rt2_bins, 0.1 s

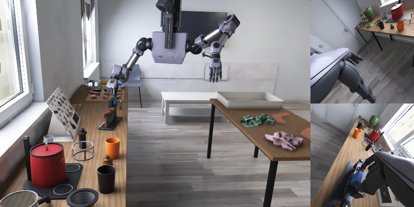R 421 -359 200, 2 1 -100, 100 -3 2, 20, tips 15 23 124, 23 70 125, 5 45 63, -12 43 55, -28 40 51. L 517 347 406, 0 0 -100, -100 0 0, 96, tips 15 12 123, 26 -105 124, 5 -106 125, -16 -106 122, -40 -102 103. Base. Camera 2341 259 743, -95 -15 -28, -16 99 3

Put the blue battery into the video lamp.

0 128 128 123 129 128 129 244 128 128 128 128 128 128 128 128 128 128 128 128 128 128 128 128 128 128 128 128 128 0 128 128 128 128 128 128 128 128 128 128 128 128 128 128 128 128 128 128
